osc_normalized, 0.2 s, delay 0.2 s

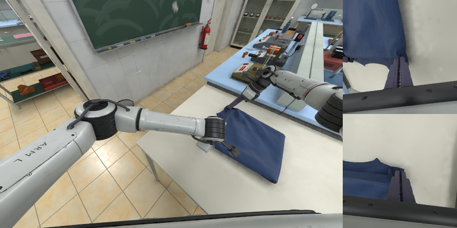R 638 -397 836, 19 29 -94, 71 -70 -7, 3. L 423 -204 837, 38 -28 -88, -63 62 -47, 3. Base. Head -3 48. Camera 149 -4 1332, 67 -4 -74, -5 -100 0

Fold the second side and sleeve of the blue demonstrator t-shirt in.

[0.006, -0.006, -0.001, 0.000, 0.000, 0.000, 0.79, -0.007, 0.008, -0.001, 0.000, 0.000, 0.000, 0.72, 0.000, 0.000, 0.000, 0.000, 0.000]
